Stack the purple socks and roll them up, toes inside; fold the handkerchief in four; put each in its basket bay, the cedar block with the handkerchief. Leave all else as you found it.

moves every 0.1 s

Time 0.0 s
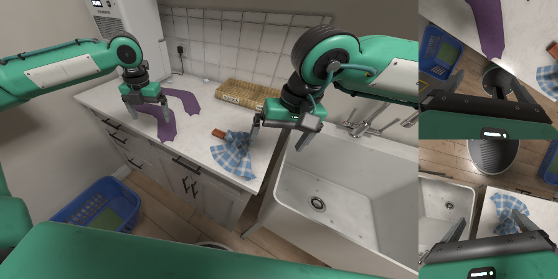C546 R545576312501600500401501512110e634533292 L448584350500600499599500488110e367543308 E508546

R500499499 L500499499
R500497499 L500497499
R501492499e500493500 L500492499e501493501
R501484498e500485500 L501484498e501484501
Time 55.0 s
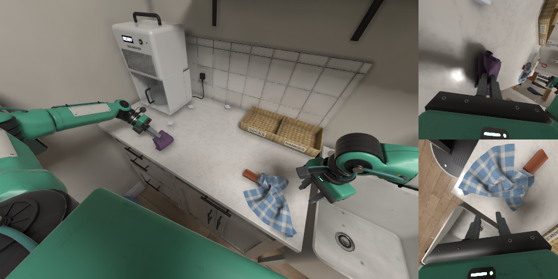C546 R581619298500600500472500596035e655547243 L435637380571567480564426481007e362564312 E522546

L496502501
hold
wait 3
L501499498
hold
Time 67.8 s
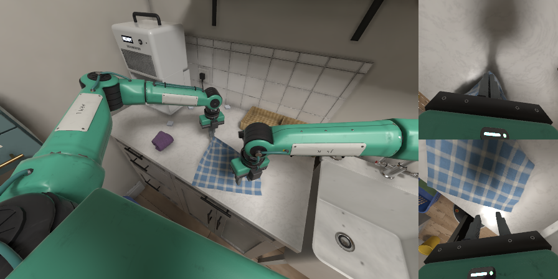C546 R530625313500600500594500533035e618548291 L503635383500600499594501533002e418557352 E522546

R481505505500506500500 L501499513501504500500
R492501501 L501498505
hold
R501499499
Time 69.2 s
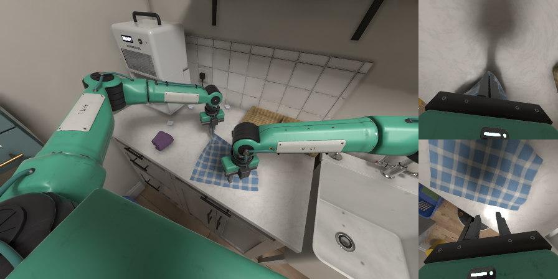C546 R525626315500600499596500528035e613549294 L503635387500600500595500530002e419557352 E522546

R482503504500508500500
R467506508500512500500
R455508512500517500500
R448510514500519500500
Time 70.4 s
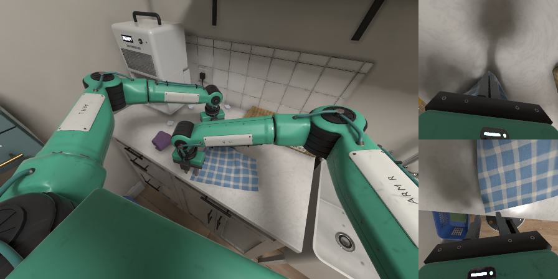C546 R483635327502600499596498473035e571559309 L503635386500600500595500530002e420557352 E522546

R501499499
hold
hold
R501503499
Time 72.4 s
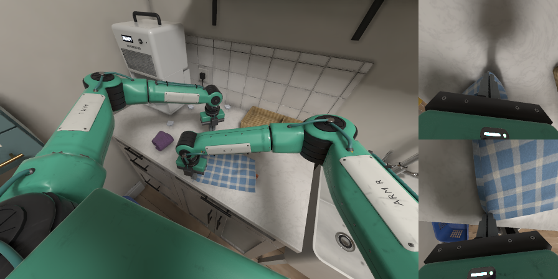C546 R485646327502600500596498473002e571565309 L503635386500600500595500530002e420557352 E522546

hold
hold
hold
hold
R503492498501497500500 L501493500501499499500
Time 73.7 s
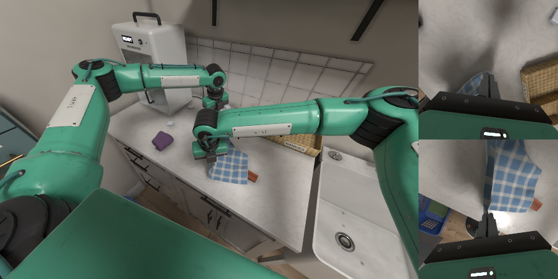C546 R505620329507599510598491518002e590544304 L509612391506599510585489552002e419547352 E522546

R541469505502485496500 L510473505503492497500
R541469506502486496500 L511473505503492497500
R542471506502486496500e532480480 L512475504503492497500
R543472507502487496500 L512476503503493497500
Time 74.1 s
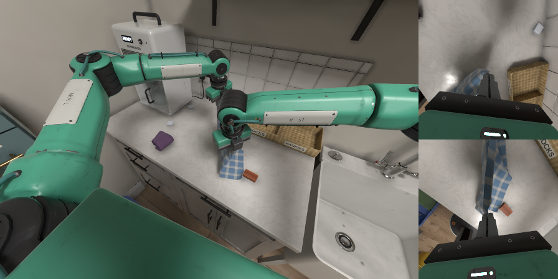C546 R523606333510598515591485538002e605535296 L513601394509598515577483561002e422543352 E522546

R543473509502488496500 L512476502503493497500
R544473510502488495500 L511477501502493497500
R544474510501488495500 L512478501502493497500
R544475512501488496500 L513478500502494496500e511490500
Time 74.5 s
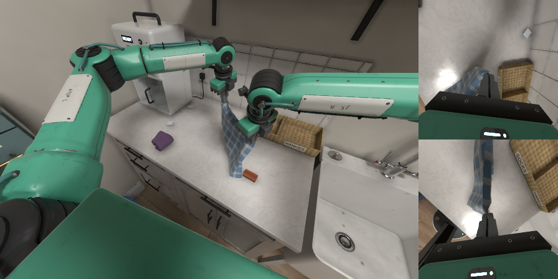C546 R542595337513597519582478554002e618530286 L518591396512597519570478568002e425539352 E522546

R543476513501488496500 L514479499502494497500
R543476513502489496500 L514480498502494497500
R544476514502490495500 L514480497502494497500
R542478515501490495500 L513481497502494497500
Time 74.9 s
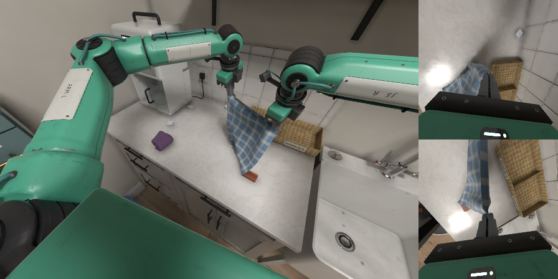C546 R561585344515596524570473566002e628528277 L524583396514596523562473574002e428535351 E522546

R539479515501490496500 L513482496502495497500
R535482514501492497500e510496487 L512485496502496497500
R531484513501493497500 L511486496501496498500
R528485512501494497500 L511487495501496498500
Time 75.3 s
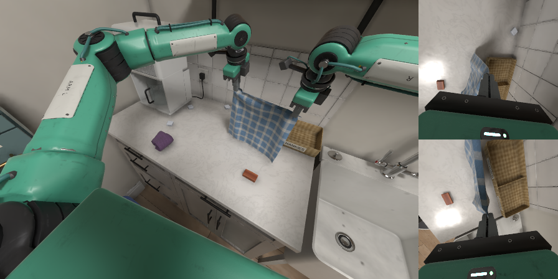C546 R576577351516595526560469574002e633526270 L530576394516595526556469577002e432532351 E522546

R526487512501494497500 L511489495501496498500
R526487512501494497500 L510489495501497498500
R524488511500495497500 L510490496501497499500
R518490508500496498500 L507492496501498499500e509494499
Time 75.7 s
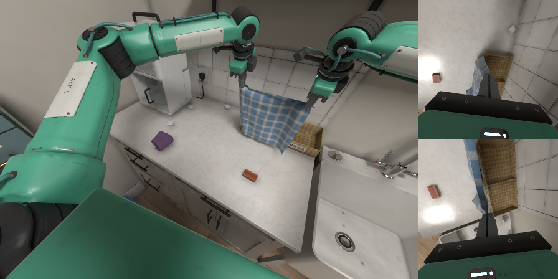C546 R588572357518594528552467579002e635526268 L535572393517594528551467579002e436530351 E522546

R511493504 L504494497
R504496501501499499500 L501497498500499499500
L499499499
hold
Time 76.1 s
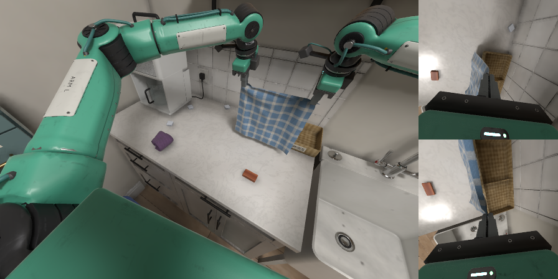C546 R591571358518594529550466580002e635526267 L536571392518594529550466580002e437529351 E522546

hold
hold
hold
R500499498
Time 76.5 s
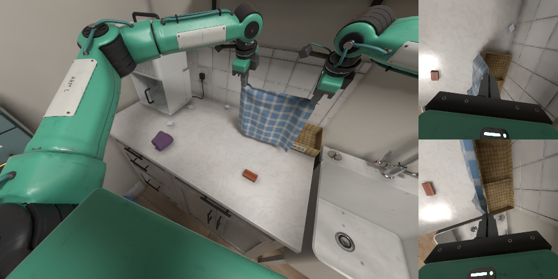C546 R591571358518594529550466580002e635526267 L536571392518594529550466580002e437529350 E522546

hold
hold
hold
hold
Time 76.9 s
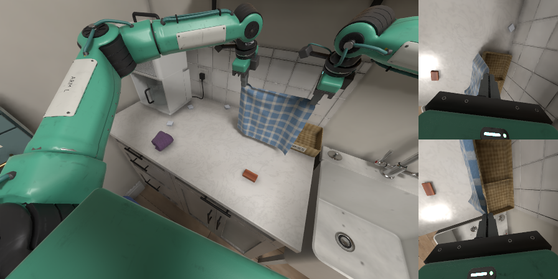C546 R591571358518594529550466580002e635526267 L536571392518594529550466580002e437529350 E522546

hold
hold
hold
hold
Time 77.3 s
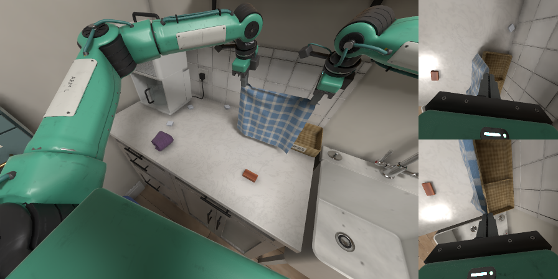C546 R591571358518594529550466580002e635526267 L536571392518594529550466580002e437529350 E522546

hold
hold
hold
hold
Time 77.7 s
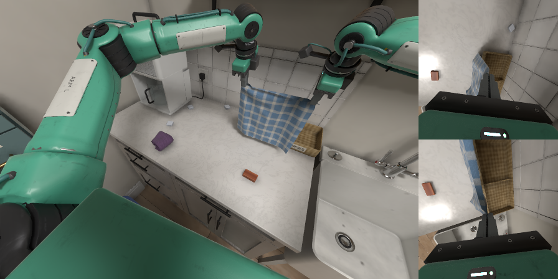C546 R591571358518594529550466580002e635526267 L536571392518594529550466580002e437529350 E522546

hold
hold
hold
R501504500 L500503500
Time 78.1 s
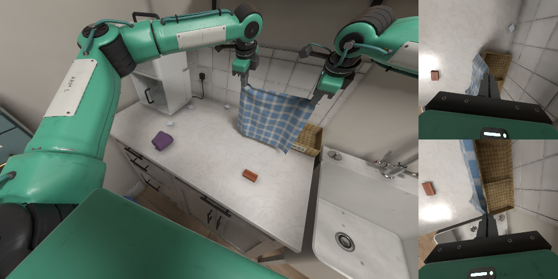C546 R591571358518594529550466580002e635526267 L536571392518594529550466580002e437529350 E522546

R501509501 L500509502
R501516501 L500517501
R499522498499500500500 L499522498500500501500
R494525489498500501500 L493524490499500502500
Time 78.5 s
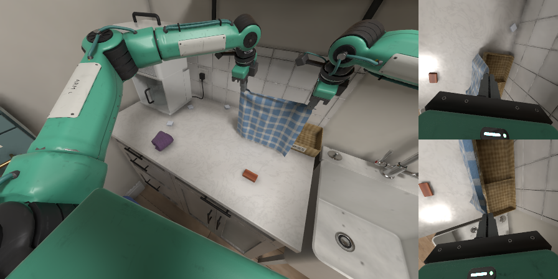C546 R591577359518594529550466580002e636529268 L536578393518594528550467580002e437532351 E522546

R488525480497500502500 L487524481497500502500
R483523472496500503500 L482523473496500502500e485506500
R479523467494500503500 L479523468495500503500
R479525465493500504500e504508498 L478525466494500504500
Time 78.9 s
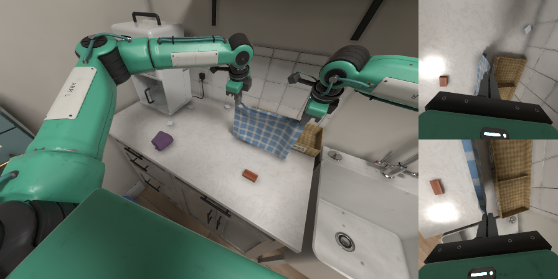C546 R584588348514596523551473582002e639533266 L530588382515596523551473581002e430535352 E522546

R479529465493500504500 L478528466493499505500
R479531466493499504500 L479530466492499505500
R479532465492499505500 L478531466492500505500
R478531465492500505500 L478531465493500505500e488511500
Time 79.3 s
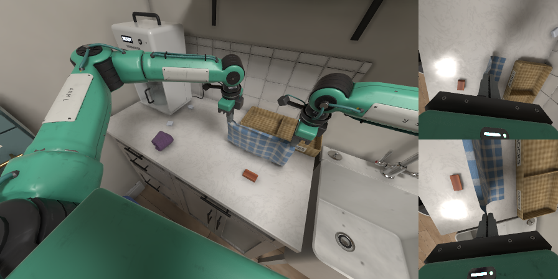C546 R575601334508599513552484584002e641538265 L521601368508599513552485584002e424540352 E522546

R478531465492500504500 L478532465493500505500e491511500
R479530466493500504500 L479530467493500505500e492514501
R481527469494500504500 L481527470494500504500e494514501
R486521476495500503500 L485521477495500503500e495509500
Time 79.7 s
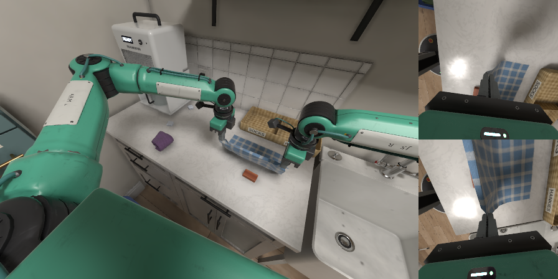C546 R567615320502600504553496585002e642545267 L512615354502600503553496585002e419546352 E522546

R491514484496500502500 L490513485496500502500
R495506492 L495505492
hold
hold
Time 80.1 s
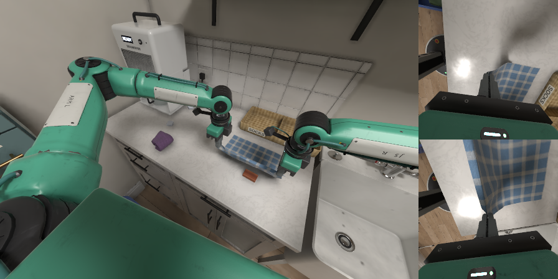C546 R564618316500600500553500585002e642547267 L509618350500600500553500585002e418547351 E522546

L500499499
R501499499
R504499503499500501500 L503499504500500501500
R507499509498500502500 L507499510499500502500
R513499519497500502500 L514498519497500503500
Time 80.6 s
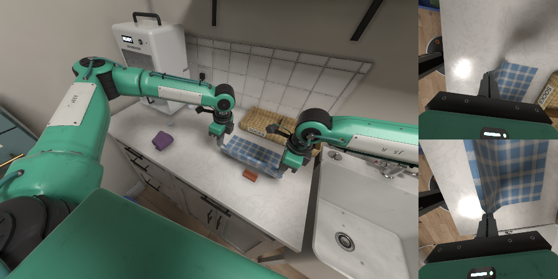C546 R567618319499600498553502585002e642548267 L512618354498600498553502585002e420547352 E522546

R519499527495500503500 L519499528495500503500
R522502531494500504500e496506507 L522502532494500504500
R523506532494501504500e494507509 L522507533494500504500
R523511531494501504500e493511511 L522511532494501504500
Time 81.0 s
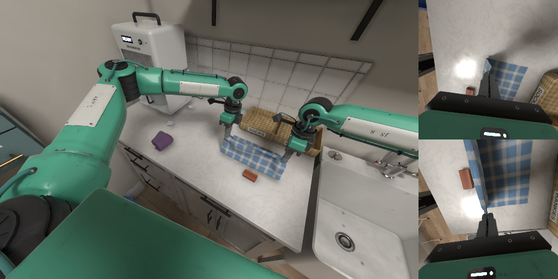C546 R576620333493599489553514584002e640550269 L521620368493599488553514584002e433549355 E522546

R521516530494500504500 L521516531494501504500
R519518528495500503500 L519519528495500504500
R517522524495500503500 L516523524495500504500
R515523520495500503500 L514523521496501503500
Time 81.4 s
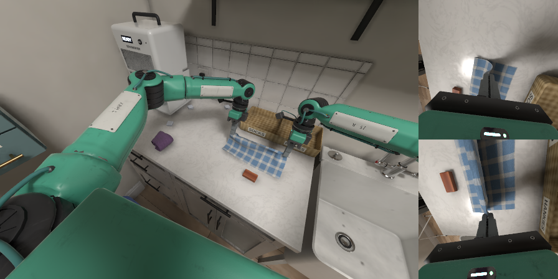C546 R584629345487597480552524582002e636557275 L530629380487597479552524582002e450557355 E522546

R512524518495500503500 L512524518496501503500
R510524515496500502500 L510524515496500503500e538517494
R508523512497500502500 L508523513497500503500e537518493
R507520509497500502500 L506519510498500502500e531520493
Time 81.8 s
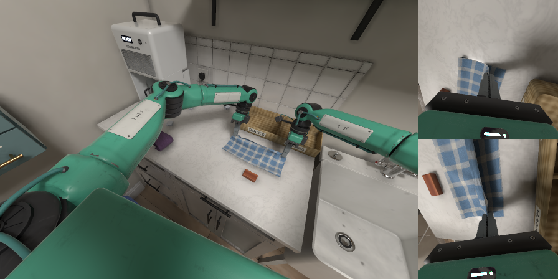C546 R588639352483595474551531580002e631564281 L534639387483595473552532580002e465564353 E522546

R505517506497500502500 L503518505498500502500e526519493
R502511503 L501512503498500501500e521513494
R501507501499500500520 L500507502499500501520e515509494
R500502500 L500502500e511505496
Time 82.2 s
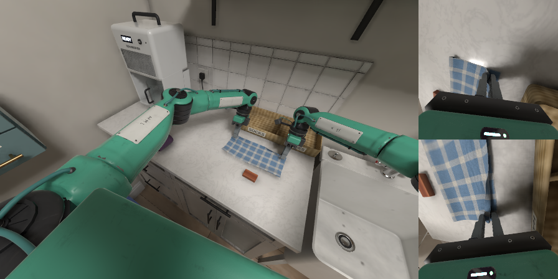C546 R590644354482594471551534579022e628569283 L535644389481594471551535579018e472569351 E522546

hold
R499499499
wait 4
R498498499 L498499499
hold
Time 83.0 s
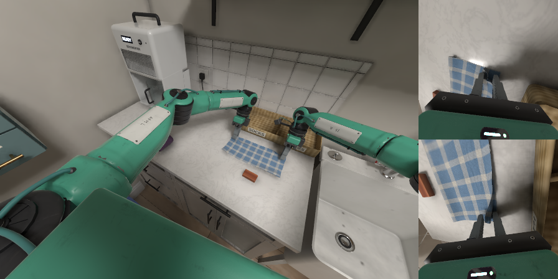C546 R589645354482594471551534579022e627569283 L535645389481594471551535579022e472570351 E522546

L498499499
hold
hold
R501498502501500499500 L500497501501500499500
R503495505503500498504 L502495505503500498504
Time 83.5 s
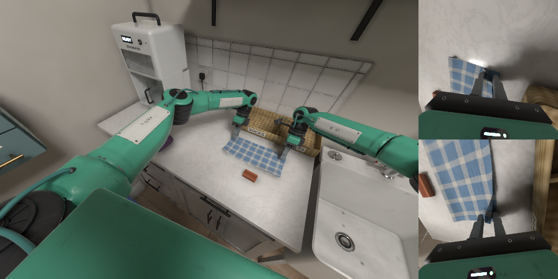C546 R590644354482594471551534579022e627569284 L535645389481594472551534579022e472570351 E522546

R505489509506500496500 L505488508506500496500
R506482510509501494511 L506481509509501494510
R501475508511504493500 L501475504511504492500
R494473506511509492504 L494473496511509492504
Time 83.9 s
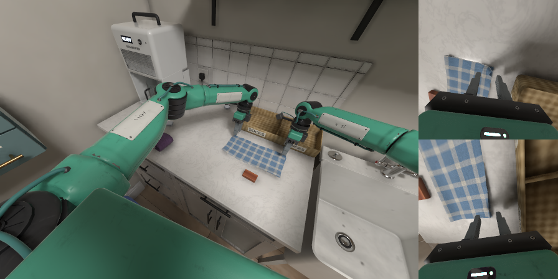C546 R591638358489598484555520581036e629563282 L537638392489598484555520581036e465564353 E522546

R484477507508519492500e502491499 L484477486508519492500e460479507
R476485510505529494504 L477485478505529493504
R472491515503536495500e481485517 L472492474503535495500
R470493517502539496504e476484521 L470494472502539496504
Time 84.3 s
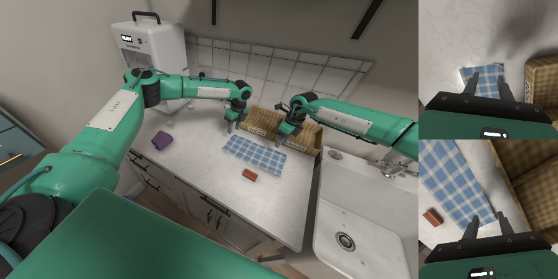C546 R583630363496600496584506554044e627556284 L529630384496600496584506554044e445555356 E522546

R468494517501540496500 L471496471502540497500
R467497516501540496500 L474497471503539497500
R465497517499537497500 L483497474503536496500
R462499518497533498500 L492499477503533496500e481499497
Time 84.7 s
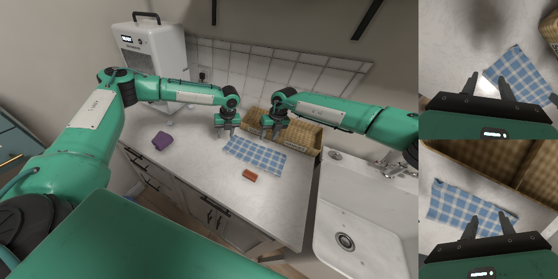C546 R569629371500600497600500499048e615554294 L519629372501600502600499499048e429554354 E522546

R458500519495531498500 L499500480503531497500
R457501519495529499503 L502500483504529497503
R458501519496525499500 L504501486504525497500
R461503518496520499500 L505502490503520497500
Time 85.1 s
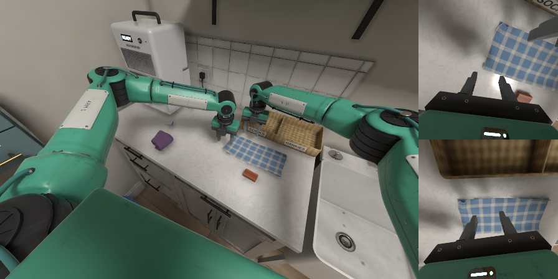C546 R553629379500600491592496461051e593556304 L519629366507600505592495460051e424554353 E522546

R466504517498512499500 L507503498501513498500
R471505515499506500500 L508504505501506499500
R481504510 L507504506
R489502505 L505502504500500500500
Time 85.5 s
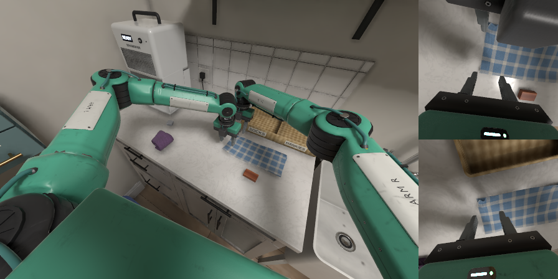C546 R538631387499599487584494446051e574561309 L522631366511599506583494445051e426556354 E522546

R496501501
L501499499
hold
hold
hold
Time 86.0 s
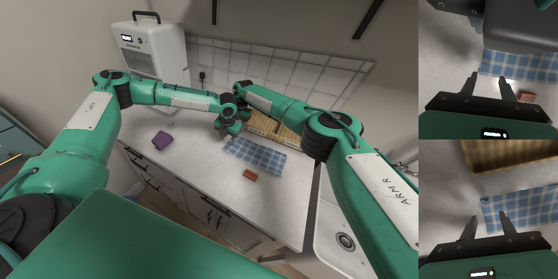C546 R536631388499599487584494446051e571562309 L522631367511599506584494445051e426556354 E522546

hold
L501499498
R502498497 L502499498
hold
hold
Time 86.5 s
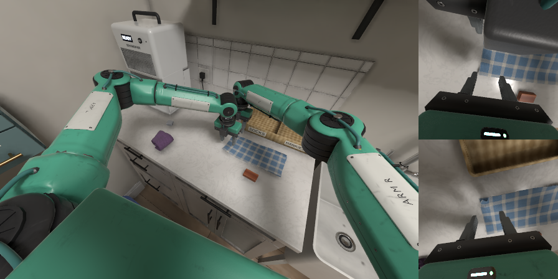C546 R537631388499599488584494446051e572562309 L523631367511599506584494446051e427556354 E522546

hold
R502509500501500501500 L499509500501500501500e505501501
R504520502 L499520502501500502500
R505527503501500501500 L500527503501500502500
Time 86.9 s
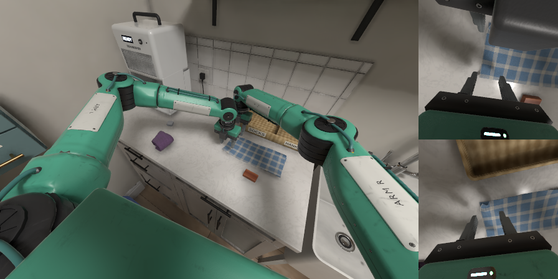C546 R537636389499599488584495446051e571565309 L522636368509599506584496445051e428558354 E522546

R503528503501500502500 L500528502501500502500
R502522501 L499522500501500501500
R501513498501500500491 L500514499501500500491
R503505495 L502506497
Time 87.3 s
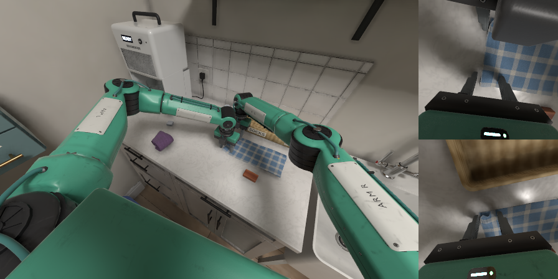C546 R538646390497599489584497446042e567572309 L522646369508599508584498446042e430563354 E522546

R505501494500500499487 L505501495500500499479
R507501495499501499500 L506501495499500498500
R505501495499500498490 L505501496498500498490
R505501495498500497490 L505501496498500497490
